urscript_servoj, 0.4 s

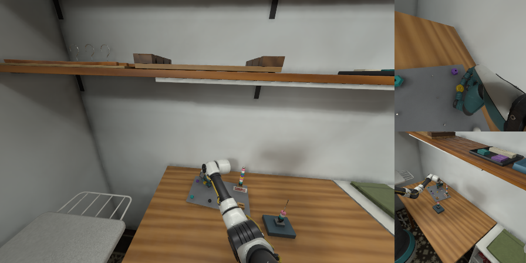R joints 43 22 63 25 -67 -12, 637 -408 5, 1 0 -100, 100 3 1, 8, tips 18 30 106, 18 62 107, 7 44 71, -10 40 63, -21 39 57. Torso joints 313. Base. Camera 105 -48 628, 80 -44 -40, -47 -88 3
servoj([0.7500, 0.3764, 1.1011, 0.4289, -1.1771, -0.2166])
rq_move(234)
set_thumb([0.018, 0.030, 0.106])
set_index([0.018, 0.062, 0.107])
set_middle([0.007, 0.044, 0.071])
set_ring([-0.010, 0.040, 0.063])
set_little([-0.021, 0.039, 0.057])
set_torso([0.313])
set_base([0.000, 0.000, 0.0000])

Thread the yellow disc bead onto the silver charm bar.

servoj([0.7538, 0.3762, 1.1074, 0.4266, -1.1923, -0.2137])
rq_move(255)
set_thumb([0.018, 0.034, 0.104])
set_index([0.018, 0.057, 0.106])
set_middle([0.007, 0.044, 0.067])
set_ring([-0.010, 0.040, 0.059])
set_little([-0.021, 0.039, 0.054])
set_base([0.000, 0.000, 0.0002])
